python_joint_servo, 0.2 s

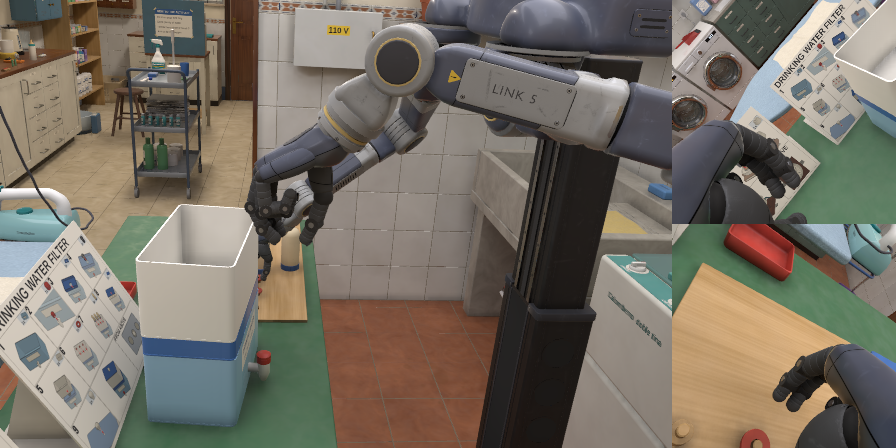R joints 82 47 -120 74 9 -31 63, 454 -369 67, 0 0 -100, 96 -29 0, 42, tips 15 18 124, 23 76 125, 6 75 125, -10 40 66, -22 39 60. L joints 98 93 -77 118 98 -63 1, 390 324 471, 0 -1 -100, -94 35 0, 20, tips 15 -30 124, 24 -65 126, 6 -65 126, -10 -40 66, -21 -39 59. Torso joints 821. Base. Camera 418 972 740, -11 -92 -37, -99 10 6
right.servo_j([1.431, 0.826, -2.092, 1.291, 0.162, -0.546, 1.102])
right.gripper.move(0.042)
right.move_thumb(0.015, 0.018, 0.124)
right.move_index(0.023, 0.076, 0.125)
right.move_middle(0.006, 0.075, 0.125)
right.move_ring(-0.010, 0.040, 0.066)
right.move_little(-0.022, 0.039, 0.060)
left.servo_j([1.711, 1.615, -1.352, 2.064, 1.710, -1.095, 0.019])
left.gripper.move(0.020)
left.move_thumb(0.015, -0.030, 0.124)
left.move_index(0.024, -0.065, 0.126)
left.move_middle(0.006, -0.065, 0.126)
left.move_ring(-0.010, -0.040, 0.066)
left.move_little(-0.021, -0.039, 0.059)
torso.move(0.821)
base.move(0.000, 0.000, 0.000)

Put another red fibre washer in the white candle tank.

right.servo_j([1.441, 0.807, -2.096, 1.266, 0.141, -0.524, 1.101])
right.move_little(-0.021, 0.039, 0.059)
